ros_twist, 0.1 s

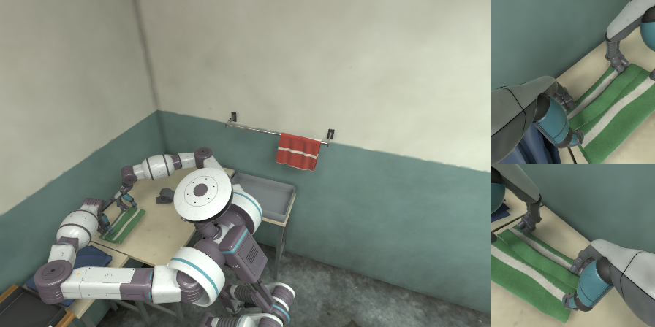R 832 -129 854, -31 -3 -95, 92 24 -31, 55, tips 22 20 153, 30 95 154, 6 97 154. L 813 63 856, -31 -3 -95, -95 4 31, 54, tips 22 -21 153, 30 -95 155, 6 -96 154. Base. Camera -344 633 2093, 35 -72 -59, -90 -44 1

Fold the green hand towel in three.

right_twist: {linear: {x: -0.008, y: 0.002, z: -0.008}, angular: {x: 0.01, y: -0.28, z: 0.01}}
right_gripper: {position: 0.055}
right_thumb: {thumb_x: 0.000, thumb_y: 0.000, thumb_z: 0.000}
right_index: {index_x: 0.000, index_y: 0.000, index_z: 0.000}
right_middle: {middle_x: 0.000, middle_y: 0.000, middle_z: 0.000}
left_twist: {linear: {x: -0.012, y: -0.001, z: -0.002}, angular: {x: 0.01, y: -0.37, z: 0.01}}
left_gripper: {position: 0.055}
left_thumb: {thumb_x: 0.000, thumb_y: 0.000, thumb_z: 0.000}
left_index: {index_x: 0.000, index_y: 0.000, index_z: 0.000}
left_middle: {middle_x: 0.000, middle_y: 0.000, middle_z: 0.000}
cmd_vel: {linear: {x: 0.000, y: 0.000}, angular: {z: 0.00}}
